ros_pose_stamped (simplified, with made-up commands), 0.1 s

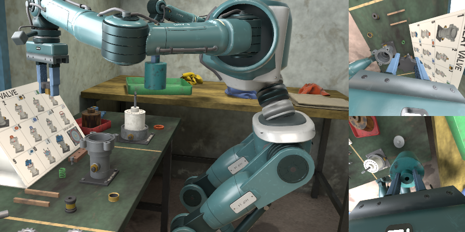R 375 -293 918, -1 0 -100, -14 -99 0, 31. L 527 287 882, 0 0 -100, 90 -44 0, 37. Base. Camera 77 1071 1057, 14 -95 -26, -99 -16 5
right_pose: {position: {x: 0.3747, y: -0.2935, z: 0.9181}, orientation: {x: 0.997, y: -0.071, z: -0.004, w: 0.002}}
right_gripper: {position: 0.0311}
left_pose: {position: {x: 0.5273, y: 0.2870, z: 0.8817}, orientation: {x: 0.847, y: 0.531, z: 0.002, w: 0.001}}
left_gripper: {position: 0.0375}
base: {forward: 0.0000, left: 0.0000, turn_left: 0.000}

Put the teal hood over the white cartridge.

right_pose: {position: {x: 0.3842, y: -0.2416, z: 0.9331}, orientation: {x: 0.997, y: -0.071, z: -0.004, w: 0.000}}
right_gripper: {position: 0.0001}
left_pose: {position: {x: 0.5272, y: 0.2868, z: 0.8818}, orientation: {x: 0.847, y: 0.531, z: 0.002, w: 0.001}}
left_gripper: {position: 0.0325}
base: {forward: -0.0002, left: 0.0000, turn_left: 0.000}
